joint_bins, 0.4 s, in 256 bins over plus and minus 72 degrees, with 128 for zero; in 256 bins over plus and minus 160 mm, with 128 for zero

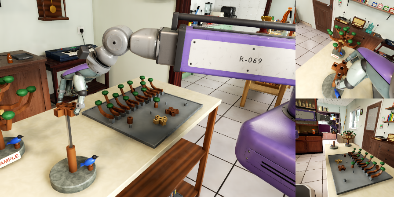R joints -44 92 21 1 -50 33, 486 468 248, -13 34 -93, 95 32 -1, 34, tips 15 9 122, 15 83 123, 7 33 70, -8 29 64, -17 31 56. Torso joints 706. Base. Camera -75 624 531, 72 -55 -42, -59 -81 5

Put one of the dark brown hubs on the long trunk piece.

128 124 128 128 132 128 51 128 128 128 128 128 128 128 128 128 128 128 128 128 128 128 128 128 128 128
